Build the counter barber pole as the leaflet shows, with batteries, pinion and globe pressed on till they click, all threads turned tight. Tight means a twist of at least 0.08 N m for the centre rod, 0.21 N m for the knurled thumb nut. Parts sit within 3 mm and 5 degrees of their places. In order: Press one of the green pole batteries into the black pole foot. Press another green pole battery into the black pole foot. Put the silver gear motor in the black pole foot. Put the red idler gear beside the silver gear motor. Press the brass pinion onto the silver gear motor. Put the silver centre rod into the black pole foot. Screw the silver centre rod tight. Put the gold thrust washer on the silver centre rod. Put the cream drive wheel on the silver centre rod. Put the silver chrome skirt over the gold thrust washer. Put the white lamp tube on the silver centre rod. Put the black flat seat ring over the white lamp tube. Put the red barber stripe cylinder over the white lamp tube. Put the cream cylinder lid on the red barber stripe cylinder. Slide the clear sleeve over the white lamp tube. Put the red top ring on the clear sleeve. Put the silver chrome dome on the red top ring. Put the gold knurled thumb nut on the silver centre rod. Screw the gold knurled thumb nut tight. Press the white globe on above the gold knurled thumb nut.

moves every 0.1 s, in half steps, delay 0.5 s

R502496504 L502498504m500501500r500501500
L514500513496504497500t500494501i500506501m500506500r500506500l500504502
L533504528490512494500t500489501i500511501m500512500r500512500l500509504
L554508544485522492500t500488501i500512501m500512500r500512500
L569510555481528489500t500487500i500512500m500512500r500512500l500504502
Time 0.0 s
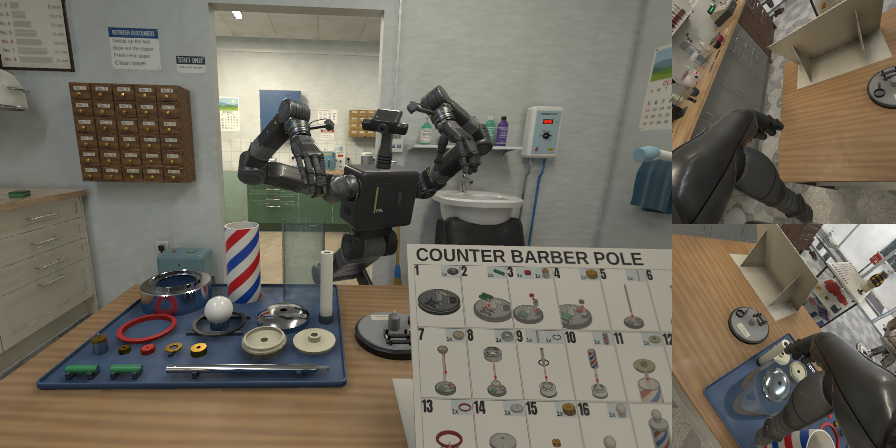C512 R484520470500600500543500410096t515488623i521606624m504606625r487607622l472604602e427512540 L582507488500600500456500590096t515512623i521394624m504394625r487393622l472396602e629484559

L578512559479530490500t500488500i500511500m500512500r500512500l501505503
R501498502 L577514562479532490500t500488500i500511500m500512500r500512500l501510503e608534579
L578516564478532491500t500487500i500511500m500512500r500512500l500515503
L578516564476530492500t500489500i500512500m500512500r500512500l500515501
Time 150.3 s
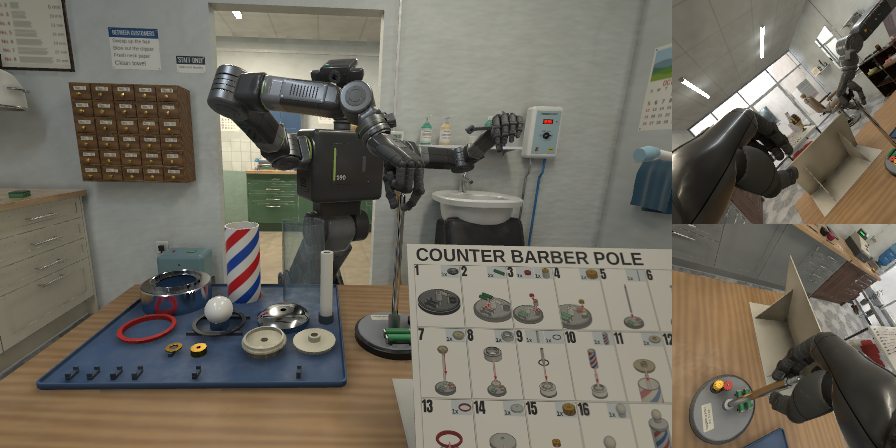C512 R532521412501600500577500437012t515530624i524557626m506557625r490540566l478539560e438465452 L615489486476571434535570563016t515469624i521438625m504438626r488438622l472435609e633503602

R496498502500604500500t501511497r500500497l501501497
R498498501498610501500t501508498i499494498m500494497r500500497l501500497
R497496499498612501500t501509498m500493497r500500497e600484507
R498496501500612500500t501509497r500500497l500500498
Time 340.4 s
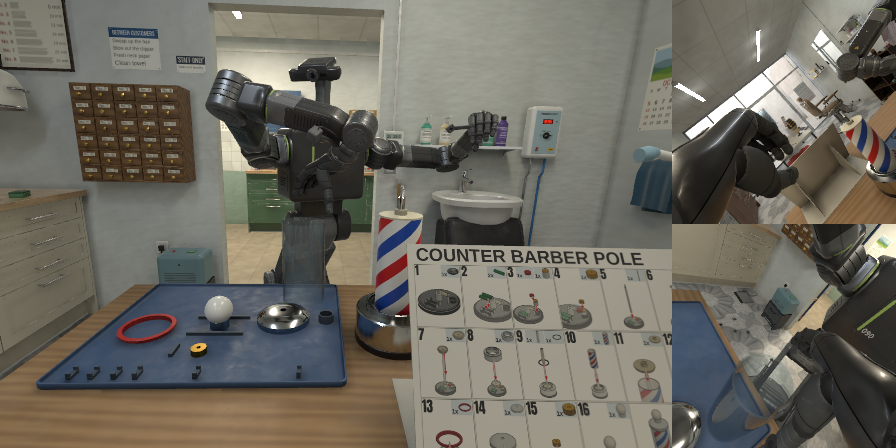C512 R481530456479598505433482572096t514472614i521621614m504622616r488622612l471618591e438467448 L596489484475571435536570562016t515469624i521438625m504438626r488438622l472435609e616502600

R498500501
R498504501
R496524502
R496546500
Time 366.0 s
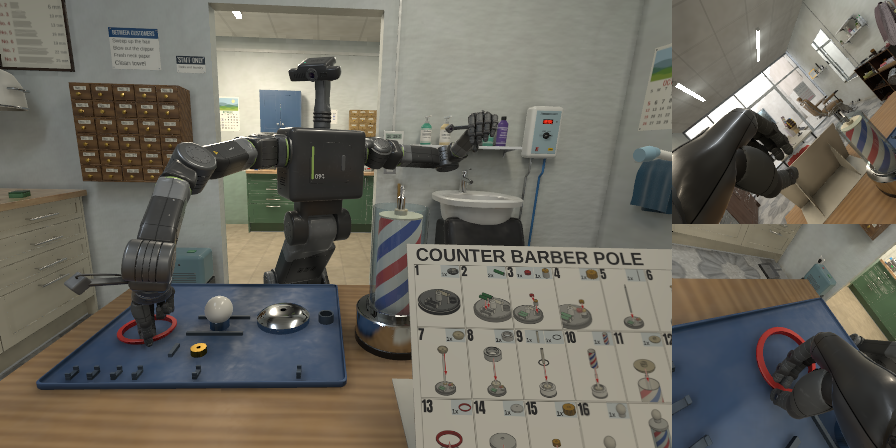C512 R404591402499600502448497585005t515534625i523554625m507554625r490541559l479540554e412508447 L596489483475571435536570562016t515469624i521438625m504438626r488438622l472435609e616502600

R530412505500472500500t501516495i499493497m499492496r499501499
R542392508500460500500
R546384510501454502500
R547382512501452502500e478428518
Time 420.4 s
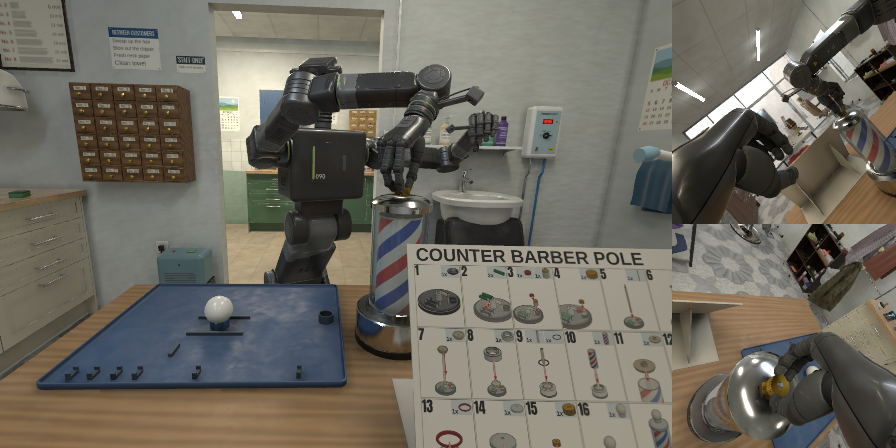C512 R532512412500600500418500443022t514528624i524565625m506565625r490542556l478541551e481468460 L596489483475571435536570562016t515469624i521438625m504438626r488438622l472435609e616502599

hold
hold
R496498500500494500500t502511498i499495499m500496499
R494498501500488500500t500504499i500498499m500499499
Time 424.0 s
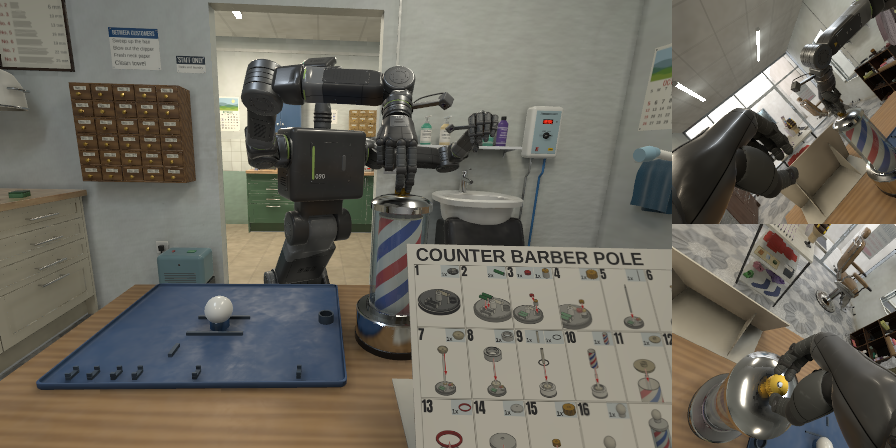C512 R532512412500600500468500405022t515528624i524565625m506565624r490541558l479541552e465462455 L596489484475571435536570562016t515469624i521438625m504438626r488438622l472435609e616502600

R494502501501546502500e574528543
R496500500500536500500
Rm500497499r500501499
hold
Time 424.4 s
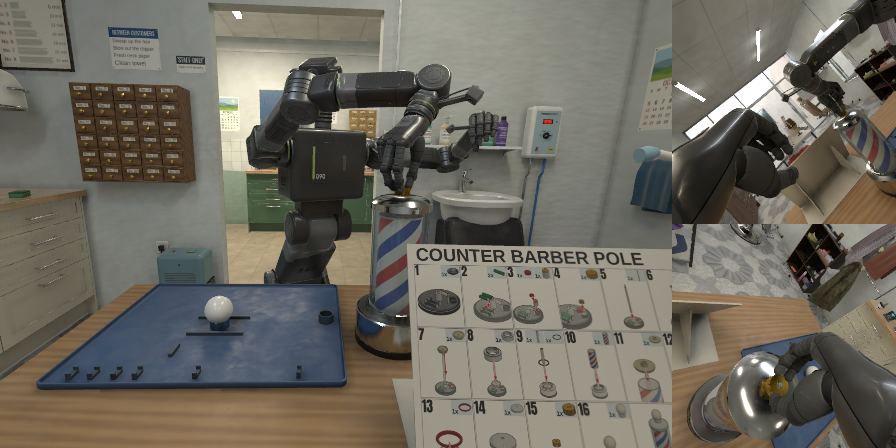C512 R532512412500600500420500440022t515528624i524565625m506565624r490542557l478542551e481468460 L596489484475571435536570562016t515469624i521438625m504438626r488438622l472435609e616502599

hold
R496498500
hold
hold
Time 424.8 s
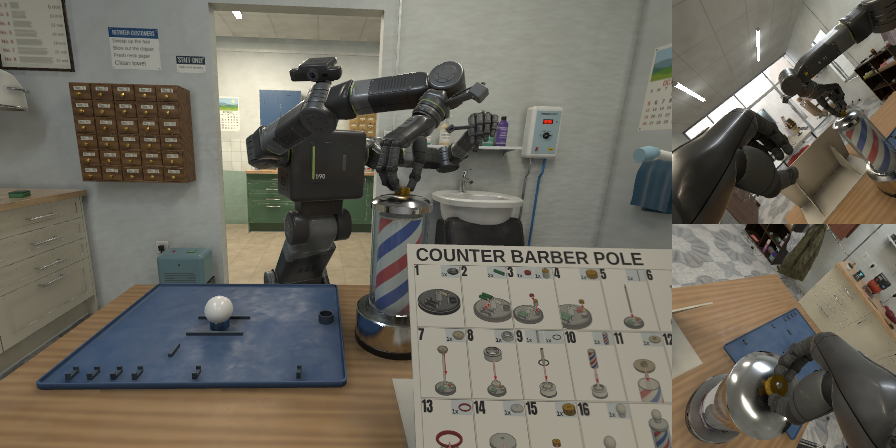C512 R532512412500600500407500463022t515528624i524565625m506565624r490542556l478542551e491472466 L596489484475571435536570562016t515469624i521438625m504438626r488438622l472435609e616502599

R496502500500494500500t502510497i499496499m500497499
R496502500500488500500t501503500i500499500m500499500
R496502500500474500500t500499500i500501500m500501500
R496502500500460500500t500499500i500502500m500502500e449472470
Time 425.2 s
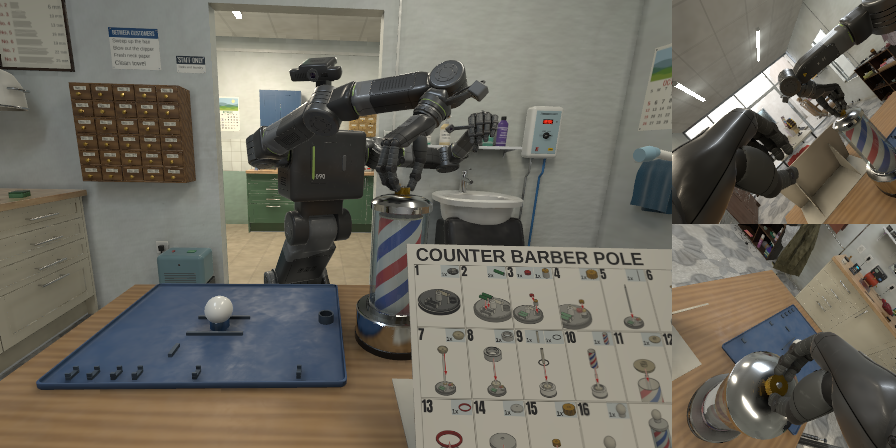C512 R532512412500600500407500464022t515528624i524565625m506565625r490543556l478542551e491472466 L596489484475571435536570562016t515469624i521438625m504438626r488438622l472435609e616502599

R496502500500436500500t499499500i500502500m500503500
R497498499500416500500t500499500i500503500m500503500e406464458
R496496502500398500500t499496499i500504500m500504500r500499502l500499501
R495496503500386500500t499500499i500501500m500501500r500499504l500499505
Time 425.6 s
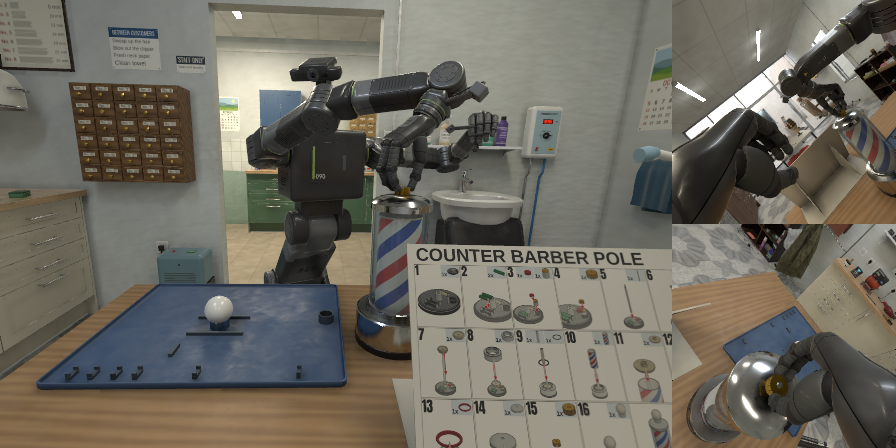C512 R532512412500600500409500459024t516527625i524566625m506565625r490543556l478542551e487470465 L596489484475571434536570562016t515469624i521438625m504438626r488438622l472435609e616502599

R496496505499390498500t499502500i500496501m500496501r500498510l501497508e389490463
R497496504501404497500t500500501i500496500m500496500l501498507
R498498501502430499500t500499500i500495500m500496500
R498498501500456500500t500502500i500498500m501500500
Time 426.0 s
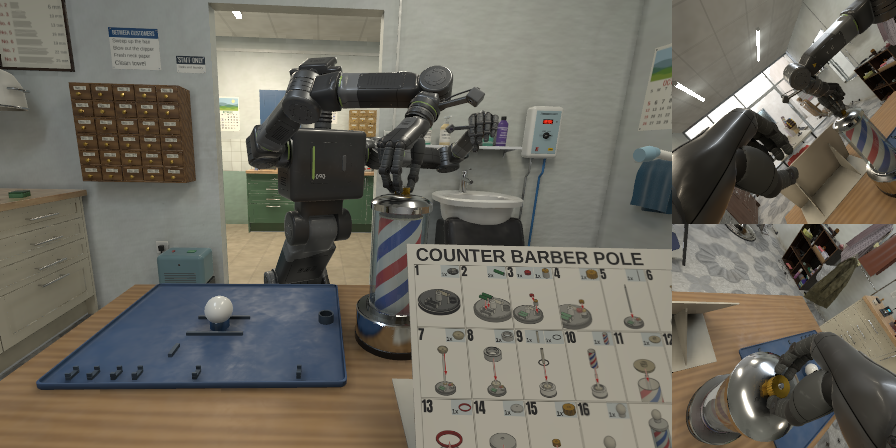C512 R532513412499600500441499419031t516523625i524569625m506569625r490543556l478542551e471463457 L596489483475571435536570562016t515469624i521438625m504438626r488438622l472435609e616502600

Rt500507498i499497499m500498499r500500499l500500499
R499498503499498498500t501512498i499495499m500496499r500500497l500500497
R498498501501514497500l501500497
R497498499502530499500i499494499r500500497
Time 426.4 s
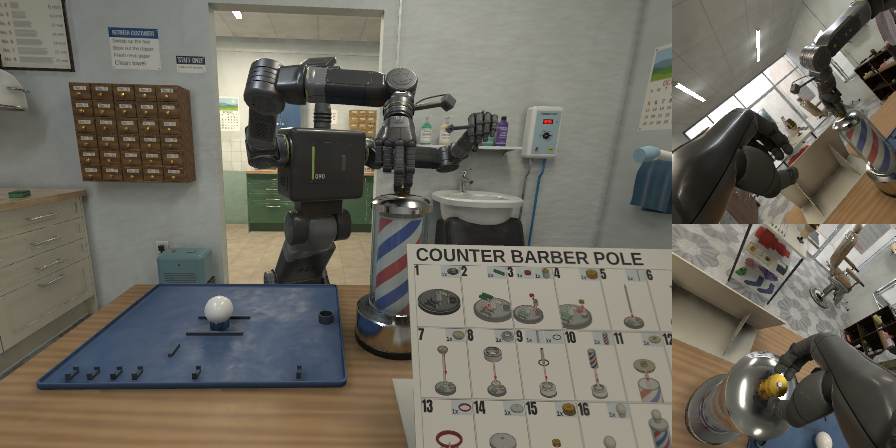C512 R531512412500600500496500400028t515524625i524567626m506566625r490540565l479539559e452462452 L596489484475571435536570562016t515469624i521438625m504438626r488438622l472435609e616502599

R497498499500558500500i499494498r500500497l501501497
R498498501500586500500
R498498501500606500500t502510498r500500497
R498498501500614500500t503511497m500496498r500500497l500500498
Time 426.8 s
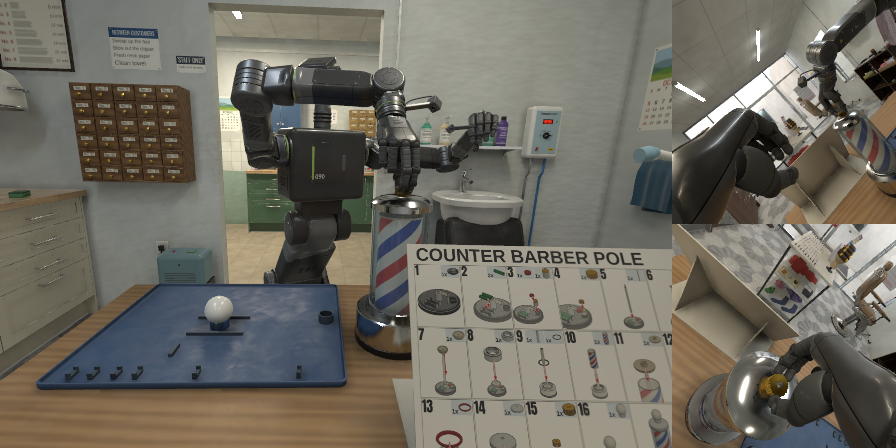C512 R531512412500600499508499400024t514527624i524566626m506565625r490541564l479539558e451462451 L596489483475571435536570562016t515469624i521438625m504438626r488438622l472435609e616502600

R498498501498600501500t503513497i499494499m500495498l500500498
R496498502498576501500t504514497i499493499m500494498r499501498l500500498e583542527
R496498500501556502500i499493498r499501498l500501498
R493500499501548502500i499492498e566530531
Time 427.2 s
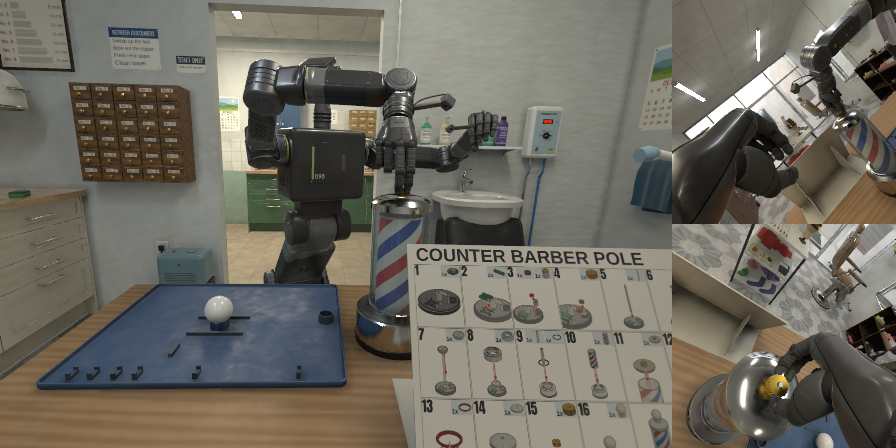C512 R532512412500600500467500405023t514526624i524565625m506565625r490540561l479540555e464463455 L596489484475571435536570562016t515469624i521438625m504438626r488438622l472435609e616502600

R496500500501546502500e573520550
R496498502498534501500t504514496r500502499l500501499
R498496501499518498500
hold
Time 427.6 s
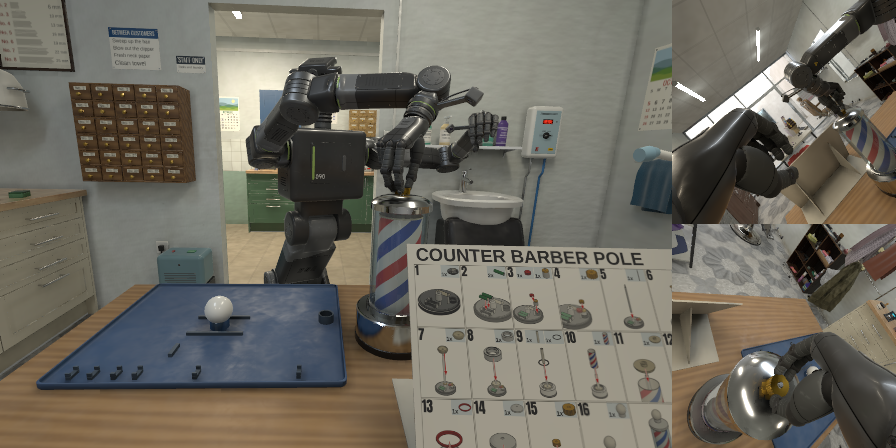C512 R532512412500600500420500440023t513527624i524565626m506565625r490541558l479540552e481470460 L596489484475571435536570562016t515469624i521438625m504438626r488438622l472435609e616502599

hold
hold
R496498500498496501500t503509498i499496498m500496498
R496498500497488499500t501502500i500499500m500499500
